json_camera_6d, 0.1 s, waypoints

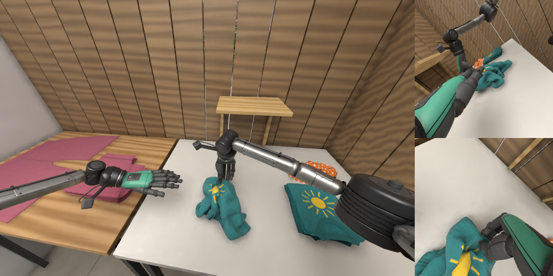R 56 179 584, -4 98 21, 15 -20 97, 0, tips 16 45 122, 21 58 126, 4 53 126, -13 48 122, -28 50 109. L -184 221 520, 43 74 52, -90 42 14, 30, tips 55 -104 75, 27 -144 97, 4 -153 102, -18 -144 97, -40 -123 85. Base. Camera 1342, -1 -84 -54
{"right": {"position": [0.056, 0.179, 0.584], "rotation": [-0.988, -0.069, 0.137, 0.148, -0.197, 0.969], "gripper": 0.000, "thumb": [0.016, 0.045, 0.122], "index": [0.021, 0.058, 0.126], "middle": [0.004, 0.053, 0.126], "ring": [-0.013, 0.048, 0.122], "little": [-0.028, 0.050, 0.109]}, "left": {"position": [-0.184, 0.221, 0.520], "rotation": [0.110, 0.526, -0.844, -0.896, 0.419, 0.145], "gripper": 0.030, "thumb": [0.055, -0.104, 0.075], "index": [0.027, -0.144, 0.097], "middle": [0.004, -0.153, 0.102], "ring": [-0.018, -0.144, 0.097], "little": [-0.040, -0.123, 0.085]}, "base": [0.000, 0.000, 0.000]}

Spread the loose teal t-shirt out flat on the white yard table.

{"right": {"position": [0.059, 0.196, 0.621], "rotation": [-0.988, -0.070, 0.134, 0.141, -0.108, 0.984], "gripper": 0.000, "thumb": [0.020, 0.075, 0.105], "index": [0.020, 0.035, 0.115], "middle": [0.005, 0.042, 0.120], "ring": [-0.013, 0.048, 0.122], "little": [-0.028, 0.051, 0.109]}, "left": {"position": [-0.184, 0.221, 0.521], "rotation": [0.105, 0.525, -0.845, -0.896, 0.418, 0.148], "gripper": 0.029, "thumb": [0.055, -0.105, 0.074], "index": [0.027, -0.143, 0.097], "middle": [0.004, -0.153, 0.102], "ring": [-0.018, -0.144, 0.098], "little": [-0.040, -0.123, 0.085]}, "base": [0.000, 0.000, 0.000]}
